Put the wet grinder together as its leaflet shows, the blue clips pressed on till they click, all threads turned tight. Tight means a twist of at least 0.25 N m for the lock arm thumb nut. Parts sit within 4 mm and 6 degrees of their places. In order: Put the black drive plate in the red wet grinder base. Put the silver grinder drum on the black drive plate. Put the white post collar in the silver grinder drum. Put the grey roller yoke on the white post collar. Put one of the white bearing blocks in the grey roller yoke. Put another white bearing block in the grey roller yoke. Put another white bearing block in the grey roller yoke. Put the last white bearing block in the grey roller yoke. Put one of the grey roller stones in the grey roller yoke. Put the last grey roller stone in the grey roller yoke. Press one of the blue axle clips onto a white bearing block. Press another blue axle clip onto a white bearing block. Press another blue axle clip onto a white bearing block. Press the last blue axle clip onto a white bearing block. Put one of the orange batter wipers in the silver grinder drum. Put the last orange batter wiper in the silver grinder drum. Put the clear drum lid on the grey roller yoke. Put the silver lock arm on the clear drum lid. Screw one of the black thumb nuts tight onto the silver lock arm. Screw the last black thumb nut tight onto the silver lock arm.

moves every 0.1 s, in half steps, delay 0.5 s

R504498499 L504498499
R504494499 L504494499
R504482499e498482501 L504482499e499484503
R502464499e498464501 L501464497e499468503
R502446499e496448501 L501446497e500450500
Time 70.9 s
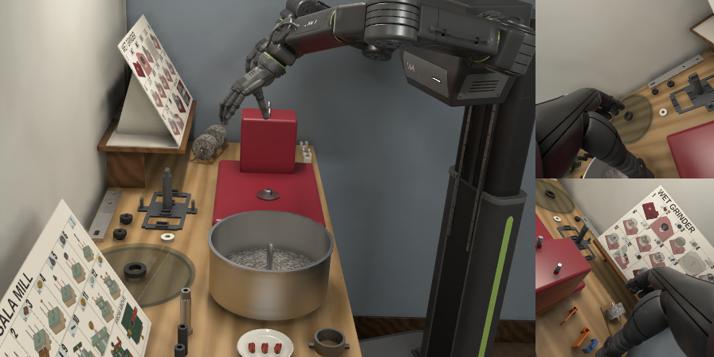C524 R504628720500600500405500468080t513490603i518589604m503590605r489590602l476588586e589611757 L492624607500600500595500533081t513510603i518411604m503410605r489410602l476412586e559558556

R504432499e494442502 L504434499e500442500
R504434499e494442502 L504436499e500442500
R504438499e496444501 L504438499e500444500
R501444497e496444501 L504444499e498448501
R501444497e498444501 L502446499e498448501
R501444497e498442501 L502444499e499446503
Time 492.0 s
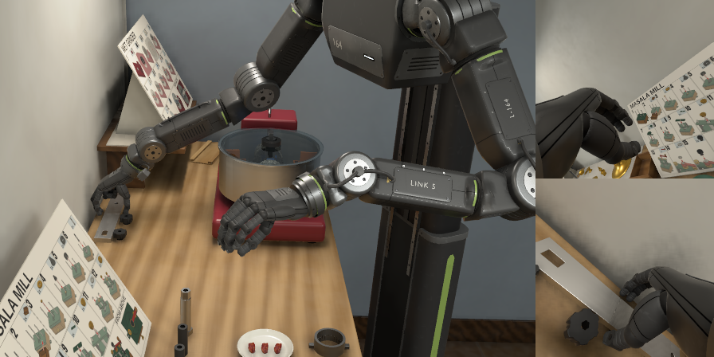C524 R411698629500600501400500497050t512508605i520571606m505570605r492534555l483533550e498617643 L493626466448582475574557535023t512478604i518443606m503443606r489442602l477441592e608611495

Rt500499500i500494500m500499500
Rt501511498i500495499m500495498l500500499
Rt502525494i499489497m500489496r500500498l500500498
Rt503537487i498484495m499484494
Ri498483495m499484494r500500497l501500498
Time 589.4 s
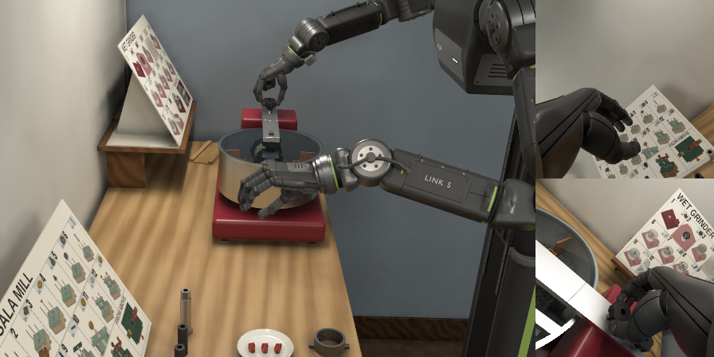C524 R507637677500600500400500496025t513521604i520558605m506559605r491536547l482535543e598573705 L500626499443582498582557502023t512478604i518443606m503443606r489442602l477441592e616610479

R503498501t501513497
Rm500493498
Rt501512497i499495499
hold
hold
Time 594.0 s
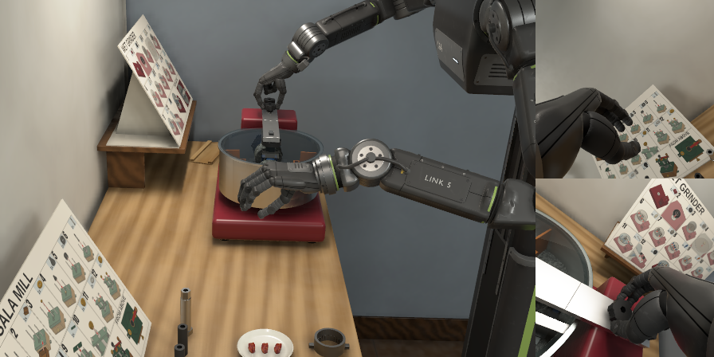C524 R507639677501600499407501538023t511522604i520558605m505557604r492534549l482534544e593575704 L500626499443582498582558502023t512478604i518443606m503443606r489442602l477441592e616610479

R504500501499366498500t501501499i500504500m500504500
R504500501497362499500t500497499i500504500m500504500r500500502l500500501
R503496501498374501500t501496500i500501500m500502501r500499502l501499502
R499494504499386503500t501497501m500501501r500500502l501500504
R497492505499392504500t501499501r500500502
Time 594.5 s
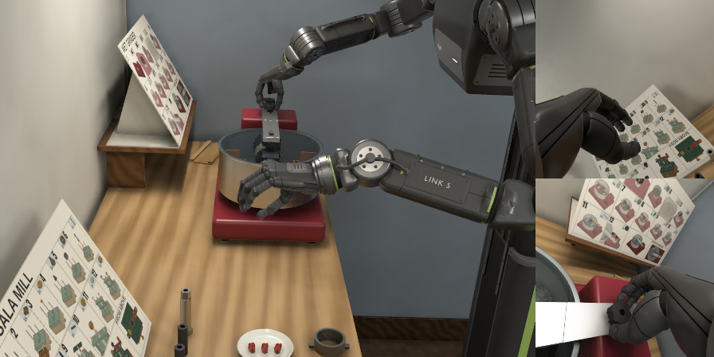C524 R507639677501600501407501536030t511518604i520561605m505560604r492534549l482533545e593578703 L500626499442582498582558502023t512478604i518443606m503443606r489442602l477441592e616610479

R499494503497390503500m500501500r500500502e476526491
R499494498495382504500l500500502
R499494496494372502500t501500500r500500502
R498494494494374502500t501504500i500501500m501497500r500501502e429564461
R500494494496408501500t501510500m501491500
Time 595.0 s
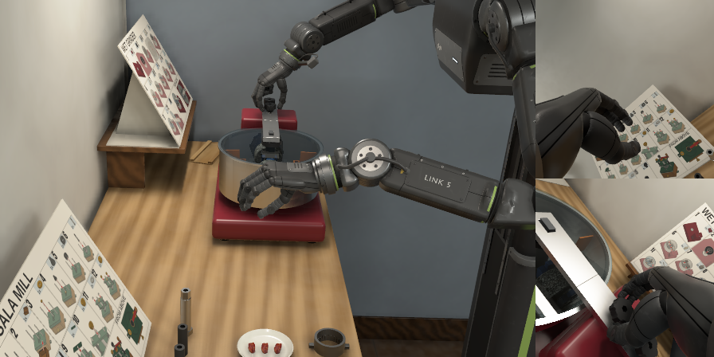C524 R507640678502600502409503459036t512515604i520563605m505563605r492533552l482533548e593566706 L500626499443582498582557502023t512478604i518443606m503443606r489442602l477441592e616610479

Rt500505499i500498500m500499500
R503496497500484500500t501514496i499491499m500495498r500500499l500500499
R504498499500508500500t502524491i498485497m499490495r500500497l500500498
R504498501500552500500t503527490i498486497m499488496
R504498499500594500500t502520493i499490498m500491497l501500498
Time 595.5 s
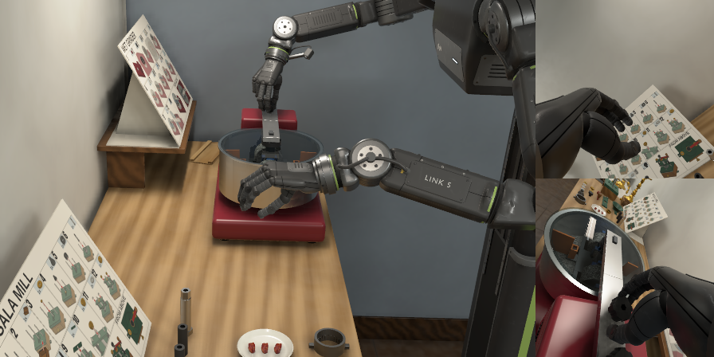C524 R507639678500600500468500405032t513518605i520564605m506561605r492534555l482533550e583577701 L500626499443582498582557502023t512478604i518443606m503443606r489442602l477441592e616610479

R504498499502616499500t503521493i499488497m500490497r500500498l501501498
R502498499501620502500t503524491i499486497m500488496r500500498
R502498499501614502500t504529488i498483496m499485495r500500498l500500498
R501498497499606504500t504530486i498482495m499485494r500500498l500500498
R501498496497600505500r500500498
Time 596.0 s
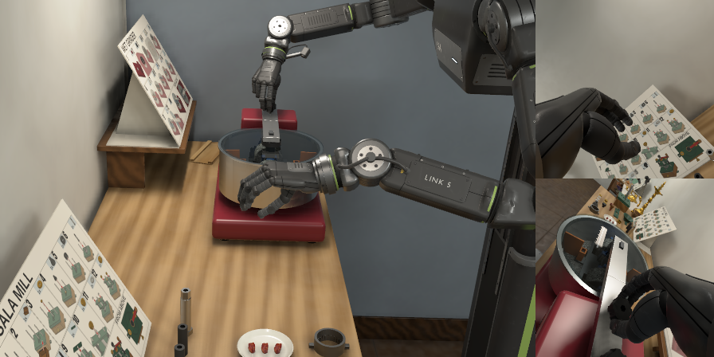C524 R507639678501600501454501411024t512523604i520561605m505559604r492534552l482533548e586574703 L500626499443582498582558502023t512478604i518443606m503443606r489442602l477441592e616610479

R501498496497608503500t504531486r499500498l500500498
R499498498499624504500r499501498l500501498
R497498499501638504500
R498496501502644506500t506530487i497485495m500487495
R498496501502618506500t503515495i498493498m500494498
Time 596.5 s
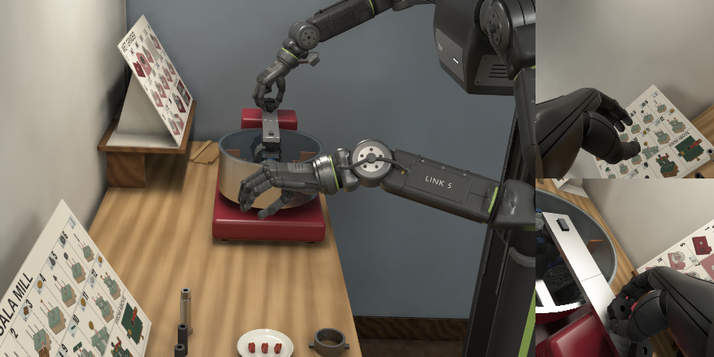C524 R507639678502600501402502478023t511523604i521559605m504558604r492534549l482534545e593564707 L500626499443582498582558502023t512478604i518443606m503443606r489442602l477441592e616610479

Rt500501500i500501500m500501500r500499501l500499501
R499498503502504499500t500500499i501502500
R501498502501436497500t501500500i501503500m500502500
R503500501501388497500t502501499i501503500m500503500
R506500500499364498500t501500499i500504500m500504500
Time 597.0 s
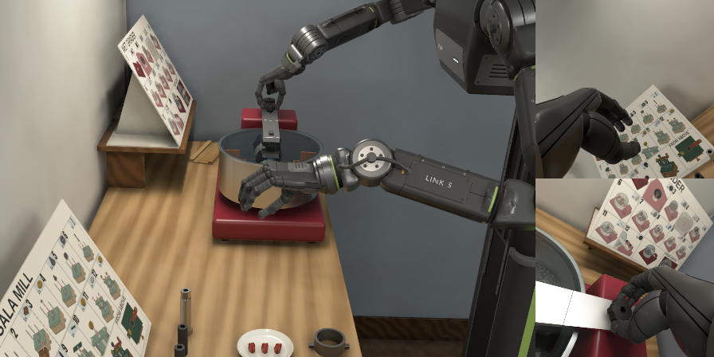C524 R507639677500600499418500557023t510522604i520559605m505558604r491535547l482535543e590577703 L500626499442582498582558502023t512478604i518443606m503443606r489442602l477441592e616611479

R505498503498364501500t501497500m500504501r500500503l500500501
R503496503498378501500t501496501i499501501l500499503
R497494505497390503500t501497501m501501501r500499503
R497494503499394503500r500501503
R497494503497390503500r500501503l501500501
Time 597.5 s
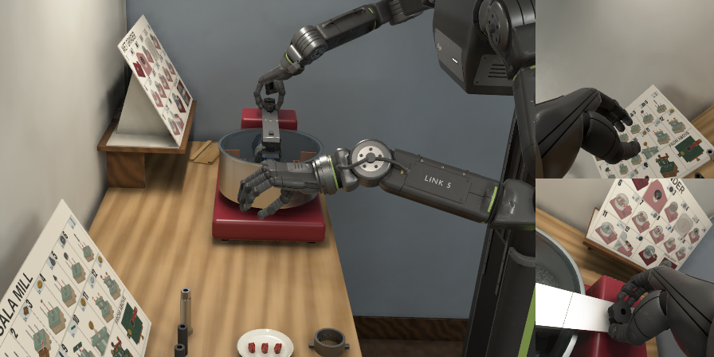C524 R507640677502600501403501522031t511518604i521562605m505561604r491534548l482534544e592570705 L500626499442582498582558502023t512478604i518443606m503443606r489442602l477441592e616610479

R497492499497382503500r500501503l501500501
R499494496495372504500l501500501
R500494494494376502500l500500501
R502494493496412501500r500500501l500500502
R503496495498452501500i500500499
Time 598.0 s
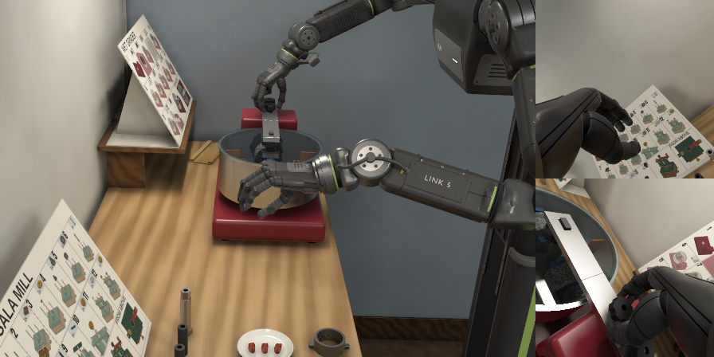C524 R507640678502600502417503444036t512514604i520564606m505563605r492534553l482533547e591566706 L500626499443582498582557502023t512478604i518443606m503443606r489442602l477441592e616610479

hold
R504498499
hold
Rt501501500m500499500
Rt501507500i500494500m500493500
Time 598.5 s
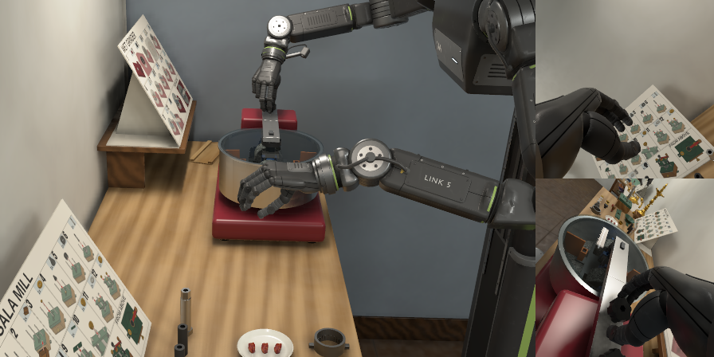C524 R507639678500600500476500403036t512515604i520563605m506563605r492534555l482532550e582578700 L500626499443582498582557502023t512478604i518443606m503443606r489442602l477441592e616610479

R502500499500502500500t500511500i500489500m500490500
R502498499500504500500t500506499i499498500m500497499
R503498501500506500500t501515496i499495499m499494497r500500498l500501499
R503500501500536500500t503527489i498489496m499488494l501500498
R503500501500580500500t504530487i498485495m499485493r500500497
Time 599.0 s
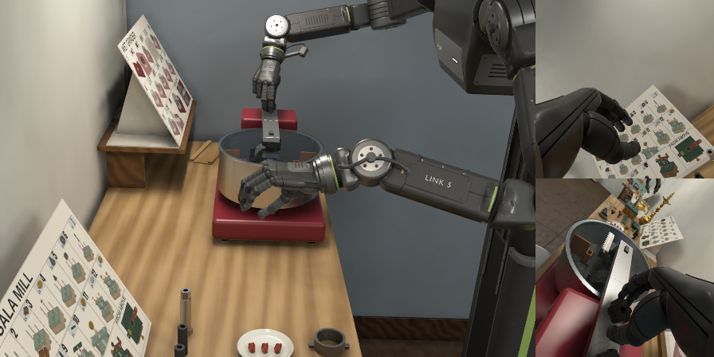C524 R507639678500600500477500403033t513516604i520563605m506562605r492534556l482533550e581578700 L500626499443582498582557502023t512478604i518443606m503443606r489442602l477441592e616610479

R504498499500610500500t503524492i498486497m500486496l501500498
R504498499501620502500t503525491i498484496m500485495r500500498l501500498
R504498499501616502500t504528488i498482495m500484494r500500498
R503500497499608503500t504530487i498481494m499483493r500500498l500500498
R503498497497602503500r500500498l500500498
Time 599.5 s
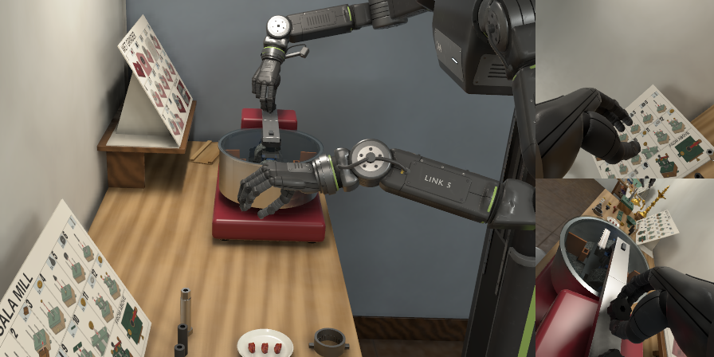C524 R507639678501600501452501412023t512523603i520560605m505558604r492534553l483533548e585576702 L500626499443582498582557502023t512478604i518443606m503443606r489442602l477441592e616610479

R503498495497604503500r500500498
R501498496499616504500
R499498498501632504500m501485494r500501498l500501499
R497498499502642506500t507531487
R498496501502634506500t505521493i497489497m501490496r500500499
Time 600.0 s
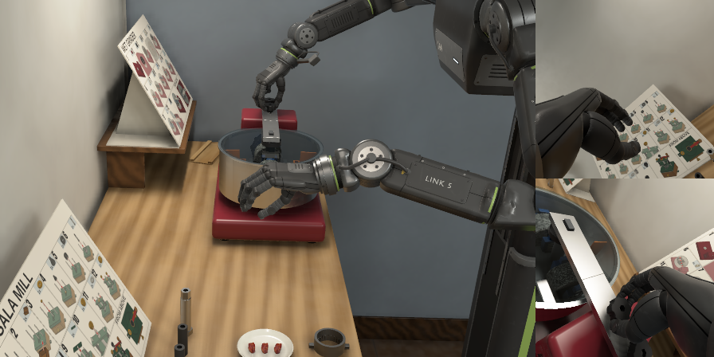C524 R507639678502600501404502473022t511523604i521559605m504557605r492534550l483533545e592564707 L500626499443582498582557502023t512478604i518443606m503443606r489442602l477441592e616610479

R498496501501592504500t501506499i499498500m499498500r500499501l500499500
R498498501503534501500t500501500i500502500m499501500
R498498501503460501500t500500499i501502500m499502500
R500500500502406499500t501500499i501503500m499502500l500500501
R504500501500372500500t501500499i500504500m500503500
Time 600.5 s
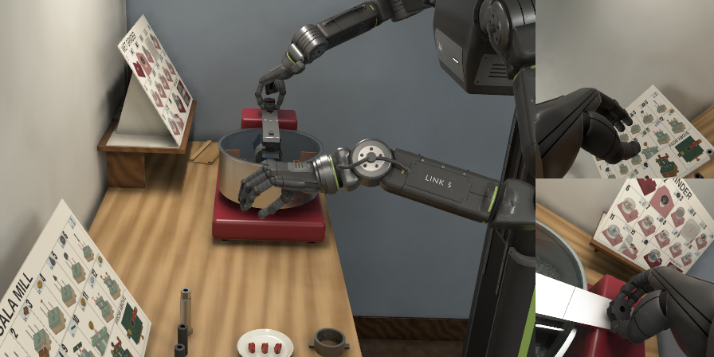C524 R507639678501600499414501551023t511522604i521558605m505557605r492534548l482534544e591576703 L500626499442582498582558502023t512478604i518443606m503443606r489442602l477441592e616610479

R504500501497362499500t500497500i500505500m500504500r500500501
R503496503498372501500t501496500i499502500m501504500r500500502l500500501
R499492504497386505500m501503500r500501504l500501503
R497492505497394505500t502499500i499500500m501502500l500500503
R497494503499392504500m501501500l500500503
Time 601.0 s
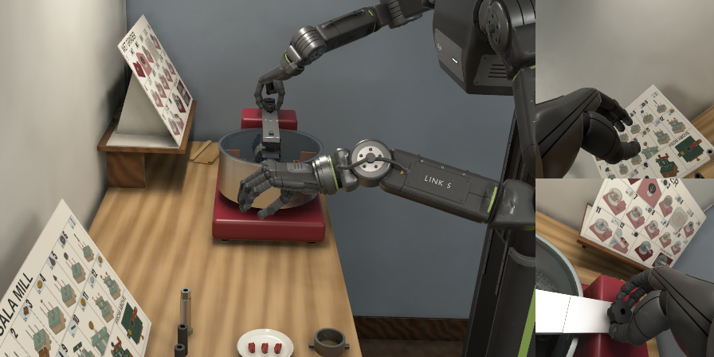C524 R507640677502600501402502521030t511518604i522562605m503560605r492533550l482533545e592572705 L500626499442582498582558502023t512478604i518443606m503443606r489442602l477441592e616610479

R497494499497386503500r500500502
R499494496497376503500
R500494494494368502500t500501500i499500500m500499500r500499502l501500502
R500494494496396501500t500507500m500493500
R500496494496438501500t500509500m500491500
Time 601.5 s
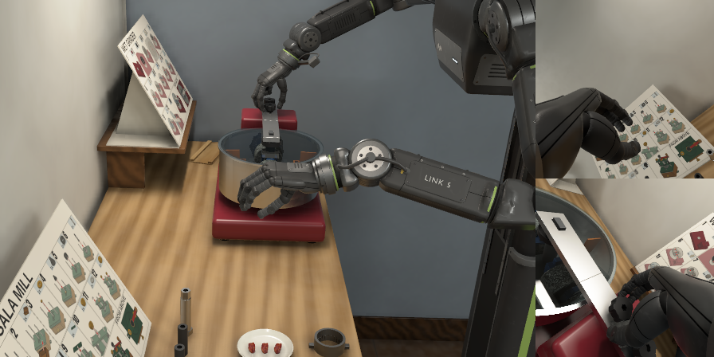C524 R507640678502600502414503450036t512515604i521564605m505564605r492534553l482533548e592566706 L500626499443582498582557502023t512478604i518443606m503443606r489442602l477441592e616610479

R501496497500476500500t500507499i500496500m500498499r500500499l500500499
R504498499502498499500t501515496i499490499m500494497r500500498l500500498
R504498501502538499500t502522493i499487498m500492496r500500497e524476516
R504498499502584499500m500491497l500500498
R504498499500612500500t503523492i499487497m500488496r500500497l501500498
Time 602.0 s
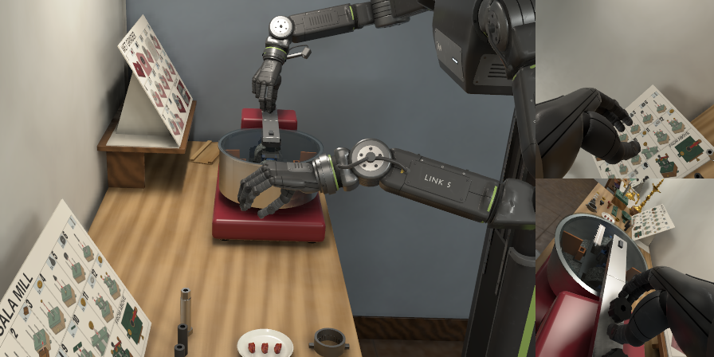C524 R507639678500600500474500403028t513520604i520564605m505558605r492533556l483533550e582578700 L500626499443582498582557502023t512478604i518443606m503443606r489442602l477441592e616610479

R504498499501620502500t503525490i498484496m500486495
R504498499499616503500t504529487i498482495m499484494r500500498l500500498
R503498497499608503500t505530487r500500498l500500498
R503498497497602503500r500500498
R501500496499604504500r500500498l500500498
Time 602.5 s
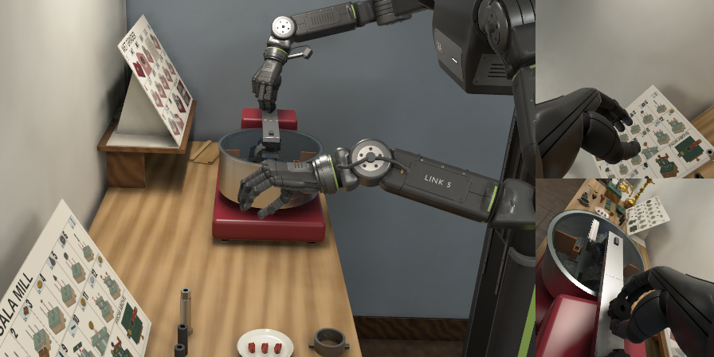C524 R507639678501600502436502423024t512523604i520561605m505559604r492533552l483533547e587572704 L500626499442582498582558502023t512478604i518443606m503443606r489442602l477441592e616610479

R499500498499618504500
R497498499501634504500
R498498501502644506500r499501499l500501499
R498496501502630506500t503519493i498490497m500491497
R498498501501586504500t500504499i500499500m500499500r500500501l500500501
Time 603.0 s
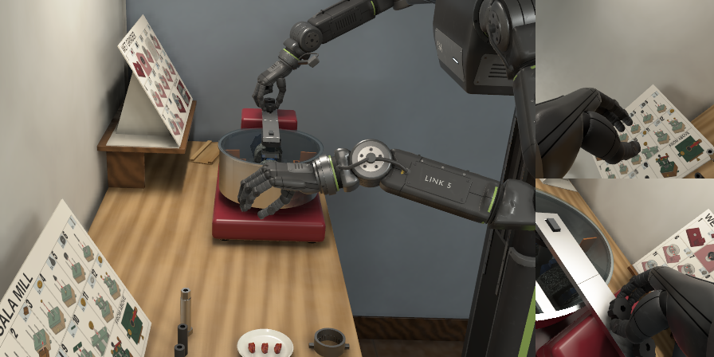C524 R507639678502600501402502481023t512523604i521560605m504558604r492533549l482533545e593564707 L500626499443582498582557502023t512478604i518443606m503443606r489442602l477441592e616610479

R498498501503524501500t500501500i500502500m500502500r501499501l500499501
R499498503502454499500t501500500i500503500m500503500
R503498501502400499500t502501500i500504500m500503500
R504500501499370498500t501501499i500504500m500503500
R504500501499362498500t500500499m500503500
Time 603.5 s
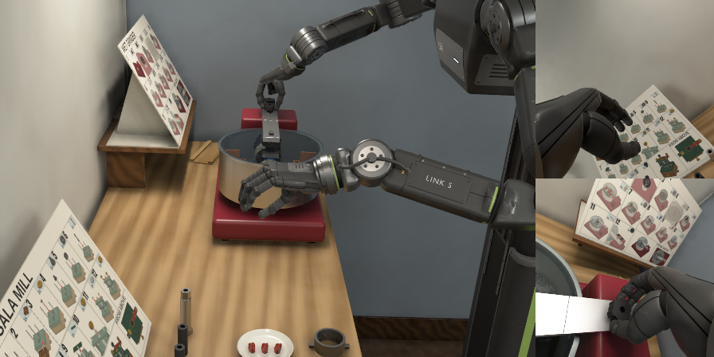C524 R507639677500600500424500565025t510520604i520559605m504557605r492534549l482534544e589579702 L500626499443582498582557502023t512478604i518443606m503443606r489442602l477441592e616610479

R503498503498374501500i500501500m500501500
R499494504497386503500t500496500m500501500r499500501l500500501
R499494504497394503500i500499500r499500502
R499494503497392503500r499500503l500500503
R497494499497386503500m501501501r500500503
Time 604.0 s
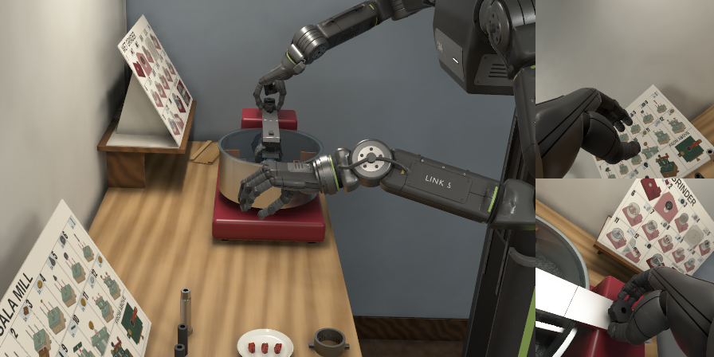C524 R507640677502600501400502509031t512519604i520564605m504561604r493533549l482533544e592568706 L500626499442582498582558502023t512478604i518443606m503443606r489442602l477441592e616610479

R496494495495374504500r500501503
R498494494494370502500t501502501i499500501m501499501r500501504l500500503
R500494494496400501500t501507501i499500500m500493500r500501503
Rm500497500
R503496497t501508499i500494499m500496498r500500499l501500500
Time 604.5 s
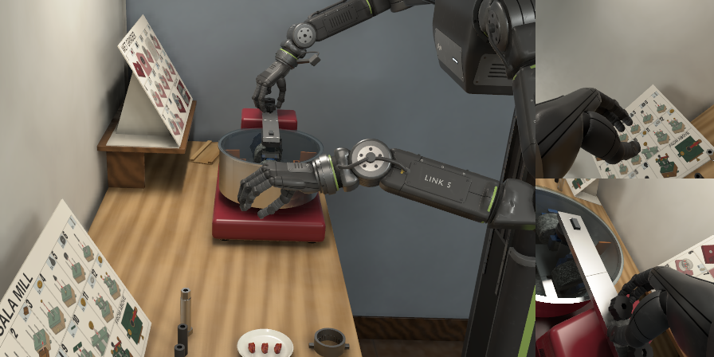C524 R507640678502600502424503435035t512515604i521564605m504562605r492533552l482533547e590568706 L500626499443582498582557502023t512478604i518443606m503443606r489442602l477441592e616610479

R506498498500502500500t502517495i499489498m500492496r500500497l501500498
R504498501500542500500t502522493i499487498m500489496
R504498499500586500500t502517494i499491498m500492497l501500498
R504498499500614500500t503519494i499490498m500490497r500500498l500500498
R504498499501620502500t503522492i499488497m499488496r500500498
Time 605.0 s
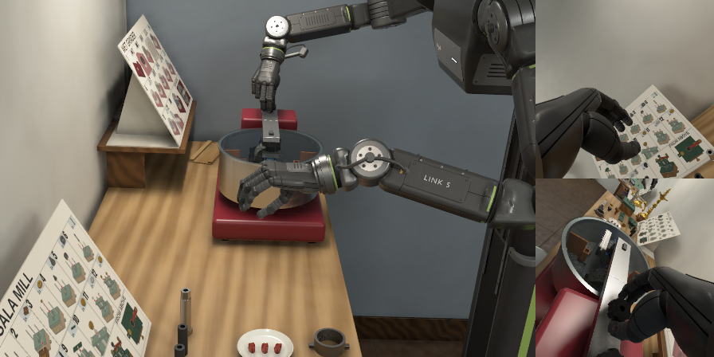C524 R507639678500600500475500403026t513521604i520561605m505559605r492534555l482533550e581577700 L500626499443582498582557502023t512478604i518443606m503443606r489442602l477441592e616610479

R504498499501616502500t504527489i498485496m499486495r500500498l500500498
R503498497499608503500t504528488m499485494r500500498
R503498495497602503500i498484495r500500498l500501498
R503498495497606505500r500500498
R501498496499620504500r500501498l500501498
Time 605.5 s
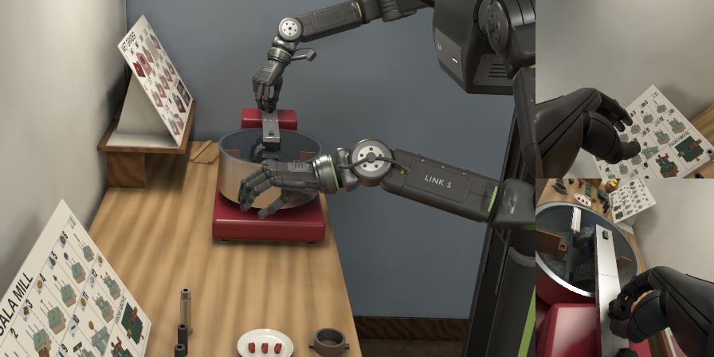C524 R507640678501600502429502430024t512523604i520560605m505559605r492534552l482533547e590570705 L500626499442582498582558502023t512478604i518443606m503443606r489442602l477441592e616610479

R499496498502634506500
R497496499502644506500
R497496499502626506500t504516495i498492499m501493498
R497496499503582503500t501502500i499500500m501500500l500500501
R498496501503518501500t500501500i500502500m500502500r500499501
